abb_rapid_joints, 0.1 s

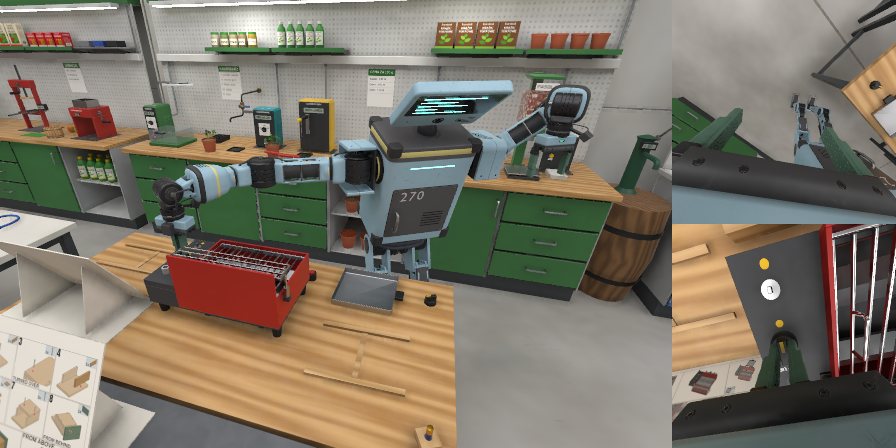R joints 107 101 -89 39 -92 91 -31, 118 -869 1024, 0 0 -100, 50 86 0, 12. L joints 8 122 39 122 -47 95 -133, 298 314 1258, 0 0 -100, 0 -100 0, 110. Torso joints 486. Base. Camera 1163 -613 1615, -86 22 -46, 24 97 0
T_ROB_R: MoveAbsJ [106.7,100.7,-89.5,39.3,-91.9,90.9,-31.3], vmax, fine, tool0;
T_ROB_R: g_MoveTo 11.9;
T_ROB_L: MoveAbsJ [8.4,122.4,39.0,121.9,-46.7,95.2,-132.6], vmax, fine, tool0;
T_ROB_L: g_MoveTo 110.0;
Set_torso [486.0];
Set_base [0.0,0.0,0.0];

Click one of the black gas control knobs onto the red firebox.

T_ROB_R: MoveAbsJ [106.6,100.4,-92.2,38.7,-89.7,89.2,-31.6], vmax, fine, tool0;
T_ROB_R: g_MoveTo 0.0;
T_ROB_L: MoveAbsJ [8.3,122.6,39.1,121.9,-46.6,95.0,-132.5], vmax, fine, tool0;
Set_base [-0.2,-0.1,0.0];
